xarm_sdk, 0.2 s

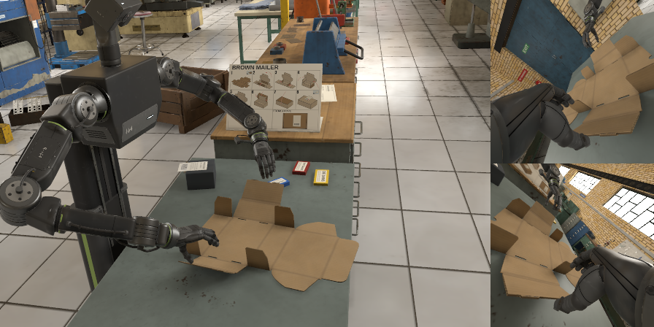R 436 -239 125, 23 27 -94, 46 82 34, 62, tips 13 3 105, 18 75 105, 4 79 105, -10 80 102, -23 79 90. L 433 240 125, 23 -27 -94, -46 82 -35, 62, tips 12 -4 104, 17 -77 106, 4 -80 105, -11 -80 102, -24 -82 89. Base. Camera 1020 -1177 900, -38 82 -43, 92 39 -6
right.set_servo_cartesian([435.8, -239.3, 124.6, 159.8, 3.8, 149.5])
right.set_gripper_position(651)
right.move_thumb(13.1, 2.9, 104.6)
right.move_index(17.6, 75.2, 105.5)
right.move_middle(3.6, 79.2, 105.2)
right.move_ring(-10.2, 80.0, 102.2)
right.move_little(-23.2, 79.2, 90.1)
left.set_servo_cartesian([433.2, 240.1, 124.8, -159.7, 4.0, -149.3])
left.set_gripper_position(657)
left.move_thumb(12.5, -3.5, 104.5)
left.move_index(17.2, -77.1, 106.0)
left.move_middle(3.6, -79.8, 105.2)
left.move_ring(-10.7, -79.7, 102.3)
left.move_little(-23.5, -81.6, 88.9)
base.move(0.0, 0.0, 0.0)

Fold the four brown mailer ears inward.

right.set_servo_cartesian([404.8, -213.6, 127.1, 163.7, 10.2, 157.5])
right.set_gripper_position(438)
right.move_thumb(13.1, 15.2, 104.6)
right.move_index(17.6, 64.4, 105.4)
right.move_middle(3.6, 67.3, 105.2)
right.move_ring(-10.2, 68.1, 102.1)
right.move_little(-23.2, 65.8, 91.7)
left.set_servo_cartesian([402.4, 218.2, 127.4, -163.4, 10.4, -157.0])
left.set_gripper_position(450)
left.move_thumb(12.5, -16.4, 104.4)
left.move_index(17.2, -68.4, 105.0)
left.move_middle(3.6, -67.9, 105.1)
left.move_ring(-10.7, -67.8, 102.3)
left.move_little(-23.5, -74.8, 91.3)
base.move(-0.1, 0.1, 0.0)
